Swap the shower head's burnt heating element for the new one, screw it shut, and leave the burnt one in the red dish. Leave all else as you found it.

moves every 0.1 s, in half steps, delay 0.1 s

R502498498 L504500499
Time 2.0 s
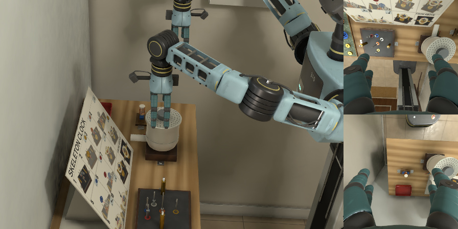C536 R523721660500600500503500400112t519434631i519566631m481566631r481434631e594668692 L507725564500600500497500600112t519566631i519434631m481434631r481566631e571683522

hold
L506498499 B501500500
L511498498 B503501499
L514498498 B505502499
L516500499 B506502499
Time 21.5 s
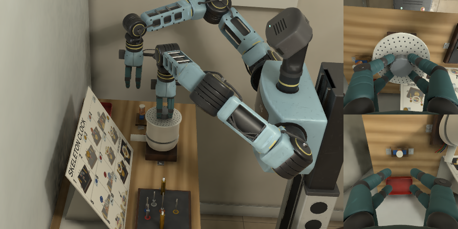C536 R484757650500600500498500400034t519475631i519526631m481526631r481474631e555694678 L512758607500600500503500400027t520522630i519479630m481478630r481523630e541691537

Lt499506501i500493501m500494501
Lt499501500i500498500m500498500r500502500
Li500501500
L505498497500524500500t500498500m500501500r500499500
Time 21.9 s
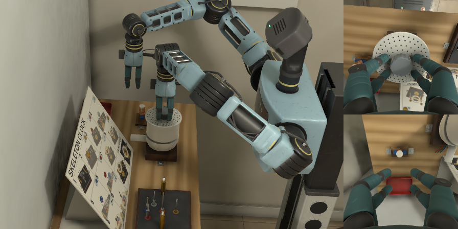C536 R484757650500600500498500400034t519475631i519526631m481526631r481474631e555694678 L512757607500600500503500400043t519530631i519470631m481471631r481529631e541691537

L502498498500566500500
L502498498500604500500
L502500498500626500500
L503500496500632500500
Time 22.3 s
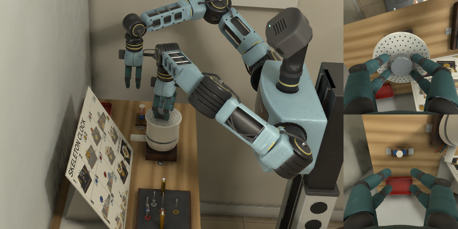C536 R484757650500600500498500400034t519475631i519526631m481526631r481474631e555694678 L512757607500600500465500406041t519528631i519471631m481472631r481529631e540693536

L503500496500634500500
L503498496502634500500
L502498498502636500500
L502498498502636500500
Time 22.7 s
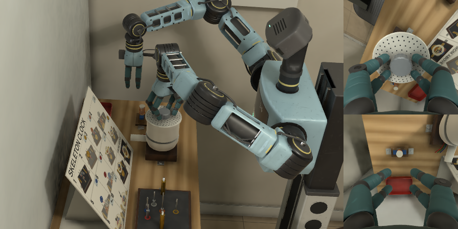C536 R484757650500600500498500400034t519475631i519526631m481526631r481474631e555694678 L512757607501600500405501468041t519528631i519471631m481472631r481529631e537698534

L502500498500636502500
L502500498500634502500
L502500498500634502500
L503500496500634500500
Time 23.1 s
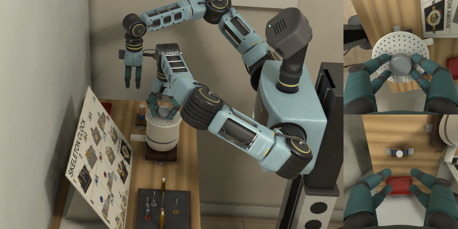C536 R484757650500600500498500400034t519475631i519526631m481526631r481474631e555694678 L512757607500600500407500536041t519528631i519471631m481472631r481529631e535701534

L503498496500634500500
L503498496500636500500
L502498498502636500500
L502500498502636500500
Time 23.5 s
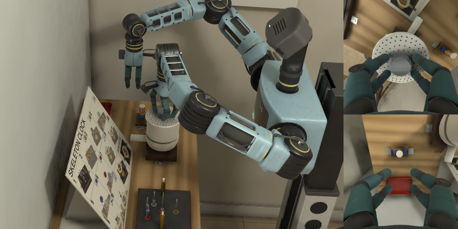C536 R484757650500600500498500400034t519475631i519526631m481526631r481474631e555694678 L512757607500600500460500591041t519528631i519471631m481472631r481528631e534704534

L502500498502634500500
L502500498500610500500
L503498496500568500500
hold
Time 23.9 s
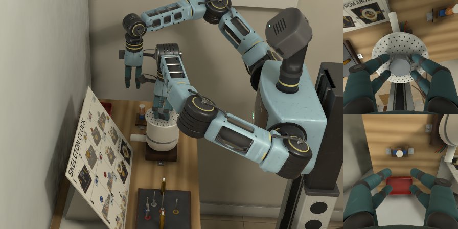C536 R484757650500600500498500400034t519475631i519526631m481526631r481474631e555694678 L512757607501600500534500594041t519528631i519471631m481472631r481528631e533707533

hold
L502500498500502500500t500488500i500512500m500512500r500488500
hold
Lt500496499i500506499m500506499r500494499
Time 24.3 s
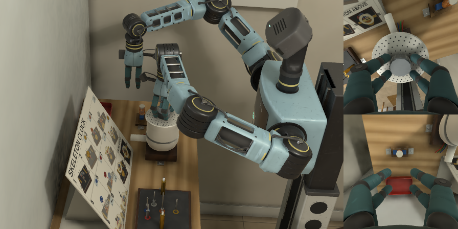C536 R484757650500600500498500400034t519475631i519526631m481526631r481474631e555694678 L512757607501600500537500593026t519521632i519478632m481478632r481521631e533707533

Lt500487494i500521491m500522491r500480492
Lt500476487i500537479m500538478r500464480
Lt500470483i500544470m500545469r500457470
L502496498502476502500m500544469r500457470e502490500
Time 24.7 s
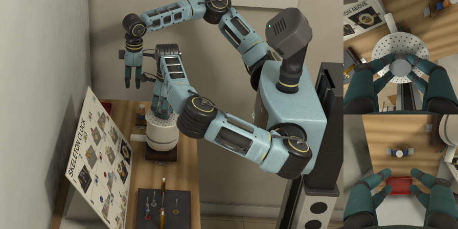C536 R484757650500600500498500400034t519475631i519526631m481526631r481474631e555694678 L512758607501600500537500593019t520517629i519481630m481481630r481518630e533708534

L502494498502434502500t499473485
L502494498502396500500i500542470
L502494498500372500500t498474486
L502494498500366500500
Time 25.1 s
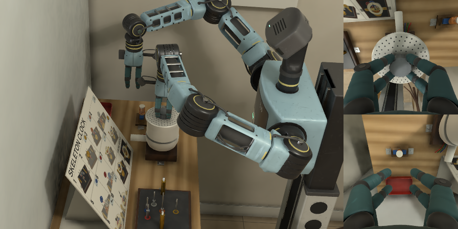C536 R484757650500600500498500400034t519475631i519526631m481526631r481474631e555693678 L512758607501600500499500600019t520516629i519482630m481481630r481518630e533706533

L502494498500364502500
L502494498500364502500
L504492499500364502500
L504492499500364500500
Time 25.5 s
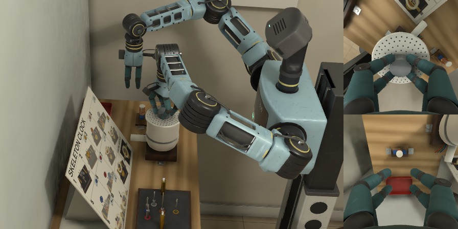C536 R484757650500600500498500400034t519475631i519526631m481526631r481474631e555693678 L512758607500600500428500570019t519517629i519482630m481481630r481518630e534703533

L504492499500364500500e511476506
L502492498500364500500e513474508
L504492499500364500500
L504492501498364500500
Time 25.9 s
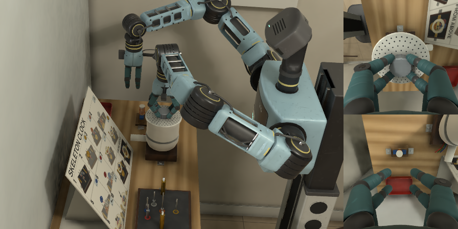C536 R484757650500600500498500400034t519475631i519526631m481526631r481474631e556693678 L512757607501600501400501497019t519517629i519482630m481481630r481518630e536699534

L502492500498364500500
L502492500498364500500
L502492498500364500500
L502490498500364500500
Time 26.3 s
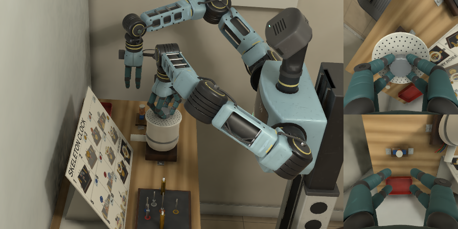C536 R484757650500600500498500400034t519475631i519526631m481526631r481474631e556694678 L512757607500600500440500420019t519517629i519482630m481481630r481518630e538695535

L502490498500364500500
L502490500498388500500
L502490498500430500500
hold
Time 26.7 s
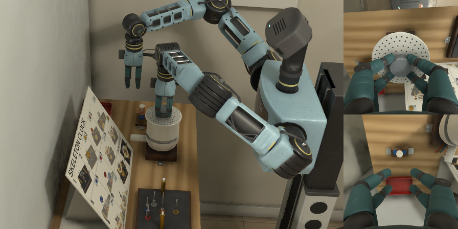C536 R484757650500600500498500400034t519475631i519526631m481526631r481474631e556693678 L512756607500600500498500400019t519517629i519482630m481481630r481518630e540692536

L503500496
hold
hold
L502474498
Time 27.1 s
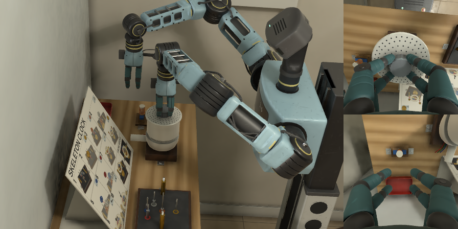C536 R484757650500600500498500400034t519475631i519526631m481526631r481474631e555694678 L512756607500600500506500400019t519517629i519482630m481481630r481518630e541691536

R505498495 L503448496t499474487r501458469
R514498478 L503422496
R526500458 L502412488
R538500432e501492494 L504426456
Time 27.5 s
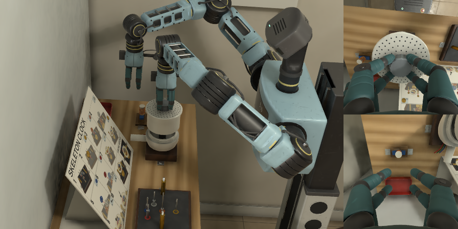C536 R485757649500600500498500400034t519475631i519526631m481526631r481474631e556693678 L512748607500600500505500400019t520517629i519482630m481481630r481518630e542689536

R548500413e500488490 L504452418
R554500400e497484483 L506476385
R555502396e494480477 L507490369
R557502396e488490478 L508498363
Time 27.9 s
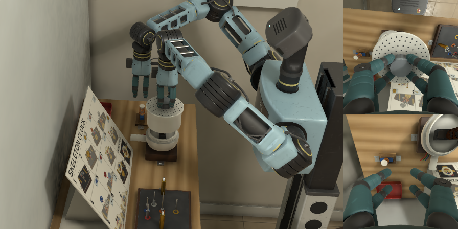C536 R494757632500600500498500400034t519475631i519526631m481526631r481474631e556690676 L512740591500600501505501400019t520517629i519482630m481481630r481518630e544683520

R556502398e481498478 L508500363
R558502400e480496472 L508500363
R555504404e480492466 L507500367
R547502415e477500470 L506500385
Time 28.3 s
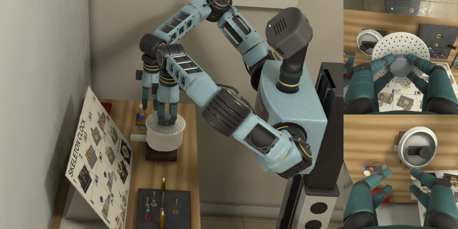C536 R503758616500600500498500400034t519475631i519526631m481526631r481474631e553688671 L513740569500600501505501400019t520517629i519482630m481481630r481518630e548682499

R536502433e475514481 L505500412
R523500461e481518493 L505500448
R511500484e488514498
L503500494t498475488i501542470m501543469r501458469
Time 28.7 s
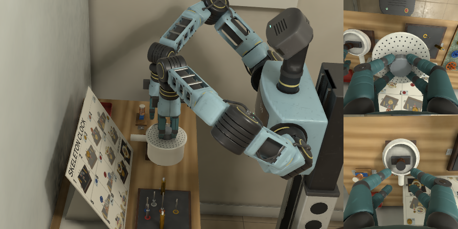C536 R507758607500600500498500400034t519475631i519526631m481526631r481474631e551689669 L513740557500600501505501400019t520517629i519482630m481481630r481518630e551683490

hold
hold
hold
R502514500
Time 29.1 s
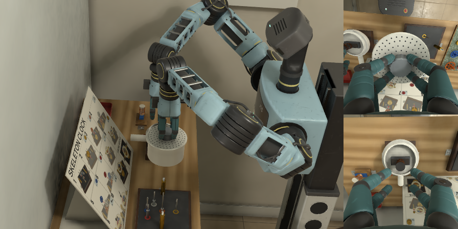C536 R507758607500600500498500400034t519475631i519526631m481526631r481474631e550690669 L514740557500600500505500400019t519517629i519482630m481481630r481518630e551683490

R502530502
R504542503
R502544500e488518500
R502542500e486520500
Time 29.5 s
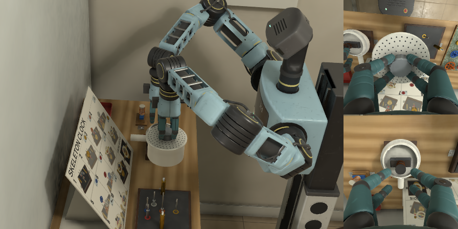C536 R507764607500600500498500400034t519475631i519526631m481526631r481474631e549692669 L513740557500600500505500400019t519517629i519482630m481481630r481518630e551683490

R502538500t500505500i500495501m500495501r500505501e488520500
R504526501i500490501m500490501r500510501e490514498
R504514501t500505500i500490500m500490500r500510500e494510499
Rt500505500i500494500m500494500r500506500
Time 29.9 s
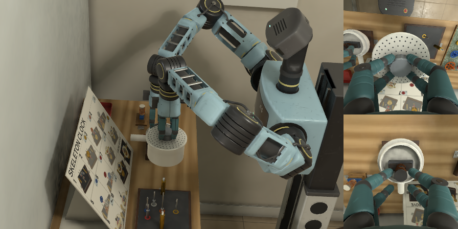C536 R507769607500600500498500400022t519480631i519518631m481518631r481482631e548694669 L513740557500600500505500400019t519517629i519482630m481481630r481518630e551683490

Rt500501499i500498499m500498499r500502499 Li501542470m501543468r501458469
R502500500t500507497i500487495m500488495r500512495
Rt500516493i500474487m500476488r500524488
Rt500524488i500464478m500467479r500533479 Li501542470m501543469r501458469
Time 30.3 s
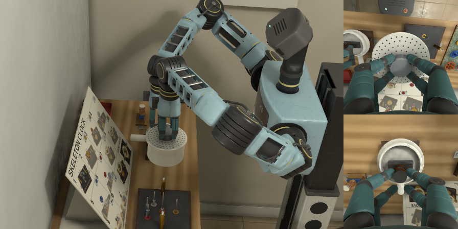C536 R507770607500600500498500400018t519482630i519516631m481510629r481490629e548695669 L513740557500600500505500400019t519517629i519482630m481482630r481518630e551683490

Rt500525488i500463477m500474482r500526482 Li501542470m501543469r501458469
Rm500475483r500525483 Li501542470m501543468r501458468
Rt500523489i500465478m500476484r500524484 Li501542470m501543468r501457468
R502498502t500522490i500465479m500477485r500523485 Li501542470m501543468r501458468
Ri500466480 Li501542470m501543468r501458468
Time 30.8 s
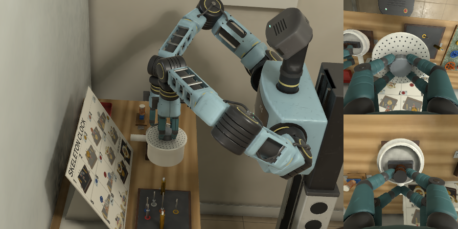C536 R507770607500600500498500400015t519484630i519515630m481505626r481495626e548695669 L513740557500600500505500400019t519517629i519482630m481482630r481518630e551683490

Rm500478486r500522486 Li501542470m501543468r501458468
Lt499475488i501542470m501543468r501458468
Rt500521491i500467481 Li501542470m501543469r501458469
Rm500479487r500521487 Li501542470m501543468r501458468
Li501542470m501543468r501457468
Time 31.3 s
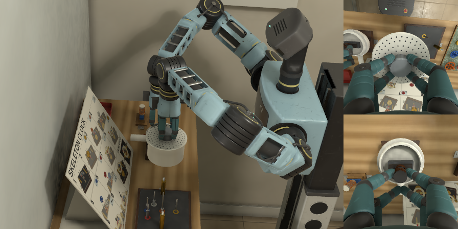C536 R507770607500600500498500400015t519484630i519515630m481505627r481495627e548695669 L513740557500600500505500400019t519517629i519482630m481482630r481518630e551683490

R502488500t500520491i500468482 Li501542470m501543469r501457469
R504470501m500480488r500520488 Li501542470m501543469r501457469
R497456506t500519492i500469483 Li501542470m501543469r501457469
R487450514502498502500 Li501542470m501543468r501457468
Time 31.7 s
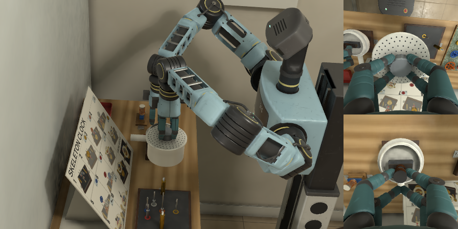C536 R507768607500600500498500400016t519484630i519515630m481505627r481495627e548694669 L513740557500600500505500400019t520517629i519482630m481482630r481518630e551683490

R466460531501498506500m500481489r500519489 Li501542470m501543468r501457468
R440476552500496510500i500470484m500482489r500518489e507510519 Lt498476489i501542470m501543468r501457468
R421492569500494512500t500518492e502522525 Li502542470m501543468r501457468
R409500580500494514500i500471485m500482490r500518490e500526524 Li502542470m501543468r501457468
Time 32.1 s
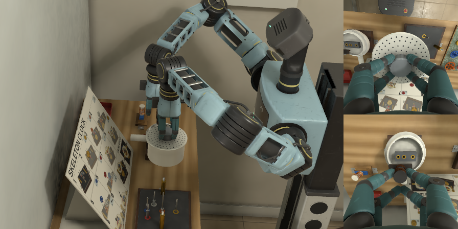C536 R500761613496600500500500400016t519484630i519515630m481505627r481495627e550694672 L514740557500600501505501400019t519517629i519482630m481482630r481518630e551683490

R404504585499494516500e497526518 Li502542470m502543468r502457468
R404506585499494516500e496526513 Li502542470m502543468r502457468
R404510585501494518500e494528511 Li502542470m502543468r502457468
R406516583501494518500t500517493i500472485m500484490r500516490 L502498498i502542470m502543468r502457468
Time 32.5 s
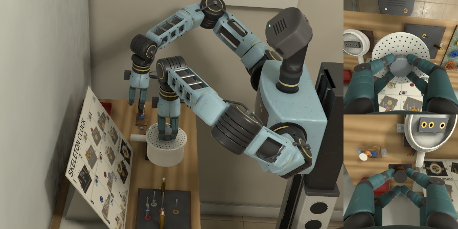C536 R486762625490599498503499400016t519484630i519515630m481505627r481495627e550697675 L513740557500600500505500400019t519517629i519482630m481482630r481518630e551683490

R406524583500494520500t500516494i500473486m500484491r500516491 Li502542470m502543468r502457468
R407534581500494520500m500485491r500515491 Li502542470m502543468r502457468
R409542580500494522500 Li502542470m502543468r502457468
R411546578500496522500t500516494i500474487m500485492 Li502542470m502543468r502457468
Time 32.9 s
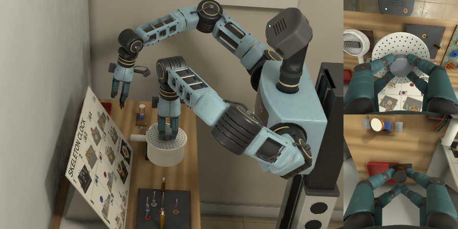C536 R469765639480598497507499400016t519483630i519515630m481505627r481495627e548702676 L513740557500600500505500400019t519517629i519482630m481482630r481518630e551683490

R421544569500496522500t500515494m500486492r500514492e480528488 Li502542470m502543468r502457468
R437536556501496518500i500475488e481516482 Li502542470m502543468r502457468
R457524537502498514500e485508483 Li502542470m502543468r502457468
R478512519m500487492r500513492e490504488 Li502542470m502543468r502457468
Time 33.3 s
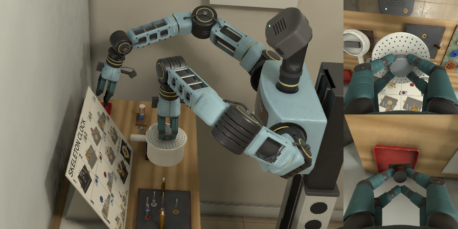C536 R455773651470595496509499400016t519483630i519515630m481505627r481495627e545707674 L513740557500600500505500400019t519517629i519482630m481482630r481518630e551683490

Li502542470m502543468r502457468
Li502542470m502543468r502457468
Li502542470m502543468r502457468
Rt500516494i500474487m500485492r500515492 Li502542470m502543468r502457468
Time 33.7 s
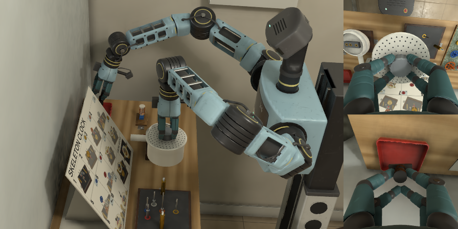C536 R452775654466594497510500400016t519483630i519515630m481505627r481495627e544707673 L513740557500600500505500400019t519517629i519482630m481482630r481518630e551683490

Li502542470m502543468r502457468
Rt500516493i500473486m500484491r500516491 Li502542470m502543468r502457468
Li502542470m502543468r502457468
R503498496 Li502542470m502543468r502457468
Li502542470m502543468r502457468
Li502542470m502543468r502457468
Li502542470m502543468r502457468
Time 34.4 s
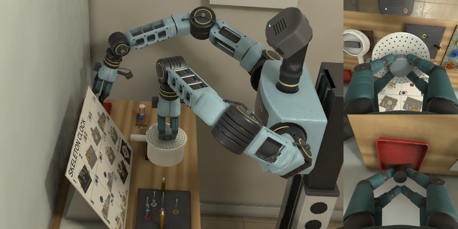C536 R452775653466594497510500400016t519483630i519515630m481505627r481495627e544707673 L513740557500600500505500400019t519517629i519482630m481482630r481518630e551683490

Li502542470m502543468r502457468
Li502542470m502543468r502457468
Li502542470m502543468r502457468
R500508498499500508500 Li502542470m502543468r502457468
R494518499499498516500 Li502542470m502543468r502457468
R490532498497498528500 Li502542470m502543468r502457468
R486540498496498536500 Li502542470m502543468r502457468
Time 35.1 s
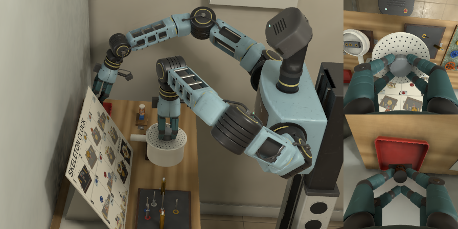C536 R451776653463593496510500400016t519483630i519515630m481505627r481495627e545707674 L513740557500600500505500400019t519517629i519482630m481482630r481518630e551683490

R484546497495498540500 Li502542470m502543468r502457468
R485546495495498540500 Li502542470m502543468r502457468
R491542494496498532500 Li502542470m502543468r502457468
R499536496498498522500 Li502542470m502543468r502457468
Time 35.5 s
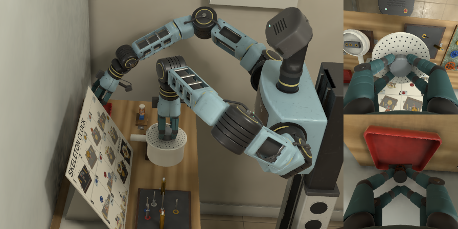C536 R448783653444583494511500401016t519483630i519515630m481505627r481495627e547709678 L513740557500600500505500400019t519517629i519482630m481482630r481518630e551683490

R509532497498498512500 Lt498476490i502542470m502543468r502457468
R516530499 Li502542470m502543468r502457468
R518528499 Li502542469m502543467r502457467
R518526501t500512495i500479490m500488493r500512493 Lt499476489i502542470m502543468r502457467
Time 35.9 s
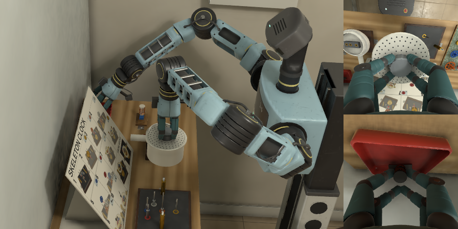C536 R448789653436577492512500401016t519483630i519515630m481505627r481495627e547710678 L513740557500600500505500400019t519517630i519482630m481482630r481518630e551683490

R512522500t500504499i500492498m500496498r500504498e495500493 Li502542470m502543468r502457467
Rt500499500i500501500m500501500r500499500 Li502542470m502543468r502457467
Rt500497500i500503500m500503500r500497500 Li502542470m502543468r502457467
Rt500495500i500505500m500505500r500495500 Li502542470m502543468r502457467
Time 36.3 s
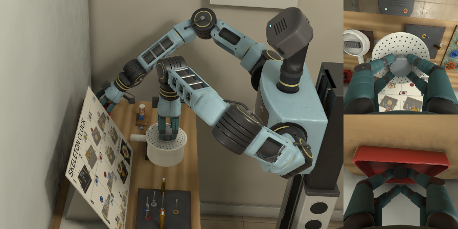C536 R450793653436577492512500401018t518482630i519516631m481506627r481494627e547710678 L513740557500600500505500400019t519517630i519482630m481482630r481518630e551683490

Rt500492501i500508500m500513502r500487502 Li502542470m502543468r502457467
R504498499t500495501m500514503r500486503 Lt498476489i502542470m502543468r502457467
Ri500504500m500512503r500488503 Li502542470m502543468r502457467
Li502542470m502543468r502457467
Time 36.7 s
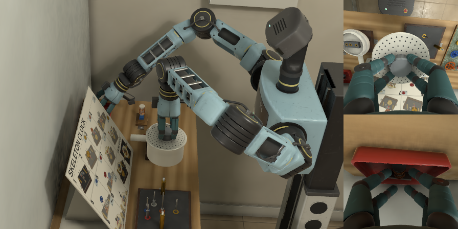C536 R450793653436577492512500401032t518475631i519523631m481517629r481483629e547710678 L513740557500600500505500400019t519517630i519482630m481482630r481518630e551683490

R504486499500500498500m500504501r500496501 Li502542470m502543468r502457467
R511462498501500494500 Li502542470m502543468r502457467
R521430498502502486500m500502500r500498500 Li502542470m502543468r502457467
R533404498502502478500 Li502542470m502543468r502457467
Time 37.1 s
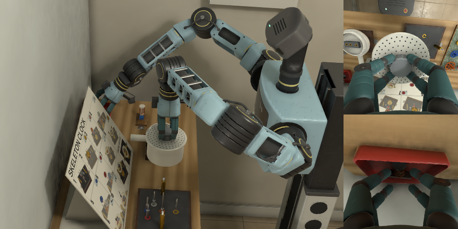C536 R450791653437578492512500401034t518475631i519525631m481524631r481476631e547709678 L513740557500600500505500400019t519517630i519482630m481482630r481518630e551683490

R550404494502504468500 Li502542470m502543468r502457467
R564424493501504462500 Li502542470m502543468r502457467
R575452491500506455500 Li502542470m502543468r502457467
R581474492500508453500 Li502542470m502543468r502457467
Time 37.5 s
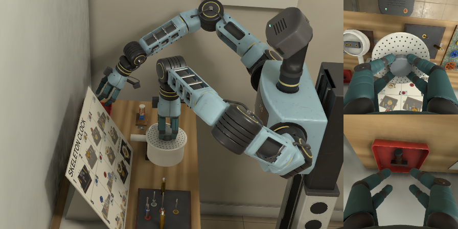C536 R457777653450586495510499400034t518475631i519525631m481525631r481475631e552702680 L514740557500600500505500400019t519517630i519482630m481482630r481518630e551683490

R581484492502510452500e501490494 Li502542470m502543468r502457467
R583486492502510452500 Li502542470m502543468r502457467
R583488492504510452500 Li502542470m502543468r502457467
R585490492504510452500 Li502542470m502543468r502457467
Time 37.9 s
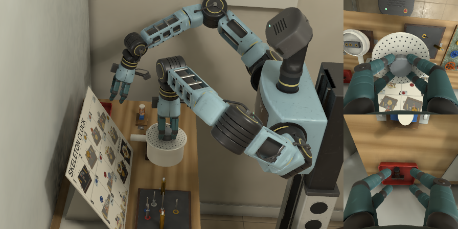C536 R471774652474597497504498400034t518475631i519525631m481525631r481475631e554699681 L513740557500600500505500400019t519517630i519482630m481482630r481518630e551683490

R578500493503510458500 Li502542470m502543468r502457467
R570514496503508472500 Li502542470m502543468r502457467
R551520497503504484500 Li502542470m502543468r502457467
R531516499 Li502542470m502543468r502457467
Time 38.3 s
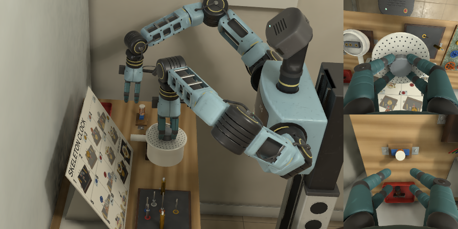C536 R484774651497600500498499400034t518475631i519525631m481525631r481475631e554697679 L513740557500600500505500400019t519517630i519482630m481482630r481518630e551683490

Li502542470m502543468r502457467
Li502542470m502543468r502457467
R502500498 Li502542470m502543468r502457467
Li502542470m502543468r502457467
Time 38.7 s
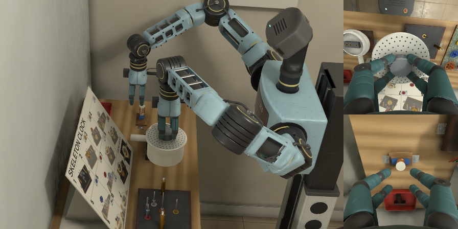C536 R488776651500600500498500400034t518475631i519525631m481525631r481475631e555697680 L513740557500600500505500400019t519517630i519482630m481482630r481518630e551683490

R502502498 Li502542470m502543468r502457467
R502514498 Li502542470m502543468r502457467
R504528499 Li502542470m502543468r502457467
R502540498 Li502542470m502543468r502457467
R502544500 Li502542470m502543468r502457467
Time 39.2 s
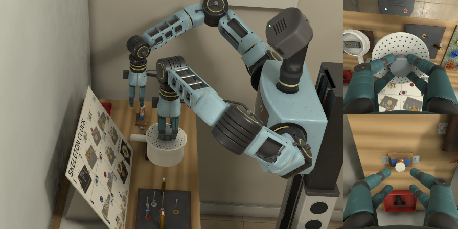C536 R488778651500600500498500400034t518475631i519525631m481525631r481475631e554698680 L513740557500600500505500400019t519517630i519482630m481482630r481518630e551683490

R502542498 Li502542470m502543468r502457467
R502538498t500506500i500495500m500495500r500505500e489522502 Li502542470m502543468r502457467
R502526498t500510500m500490500r500510500e491520503 Li502542470m502543468r502457467
Rt500505500i500495500m500495500r500505500e496512501 Li502542470m502543468r502457467
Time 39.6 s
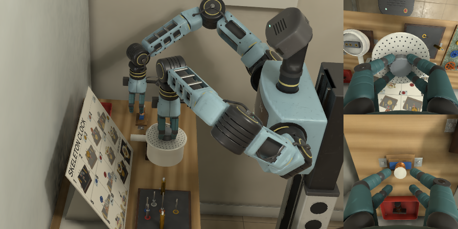C536 R488786651500600500498500400032t518476631i519524631m481524631r481476631e552700680 L513740557500600500505500400019t519517630i519482630m481482630r481518630e551683490

R502504500t500505500i500495500m500495500r500505500 Li502542470m502543468r502457467
Rt500499500i500495500m500497500r500503500 Li502542470m502543468r502457467
Rt500503499i500496499m500496499r500504499 Li502542470m502543468r502457467
Rt500513495i500483493m500483493r500517493 Li502542470m502543468r502457467
